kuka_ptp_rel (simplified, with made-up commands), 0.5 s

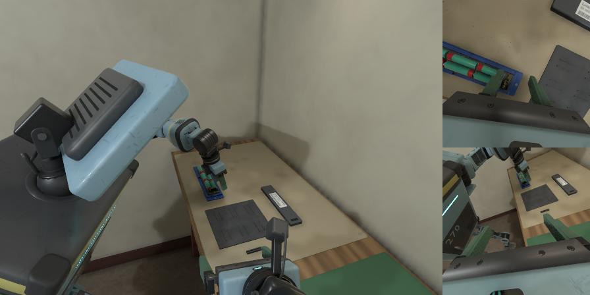R joints 97 30 -36 100 -63 88 -33, 465 -64 248, -29 82 -49, 96 27 -10, 110. L joints 99 89 -66 128 75 -86 -111, 416 443 63, 23 15 -96, 49 -87 -2, 54. Torso joints 329. Base. Camera 455 -368 623, -4 90 -44, 100 3 -2

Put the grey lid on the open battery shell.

R: PTP_REL {A1 -0.01, A2 0.02, A3 0.01, A4 0.06, A5 0.01, A6 -0.01, A7 0.02}
L: PTP_REL {A1 6.87, A2 -21.75, A3 -4.68, A4 -15.93, A5 -10.30, A6 -15.52, A7 29.89}
L: GRIP(74.4)
